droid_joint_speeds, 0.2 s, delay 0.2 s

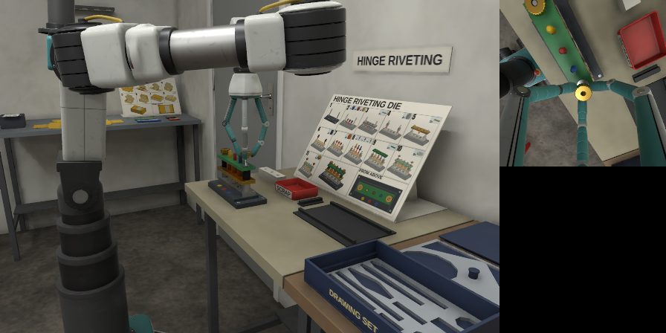R joints 101 43 -87 119 -83 94 -47, 402 -93 136, 0 0 -100, 56 -83 0, 22, tips 0 -17 199, 16 9 199, -15 8 199. Torso joints 281. Base. Camera 28 -931 356, 40 88 -27, 91 -42 0

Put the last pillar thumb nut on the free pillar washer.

[-0.04, -0.01, -0.02, 0.01, -0.05, -0.03, 0.01, 0.96, 0.000, 0.000, 0.000, 0.000, 0.000, 0.000, 0.000, 0.000, 0.000, 0.000, 0.000, 0.000, 0.00]
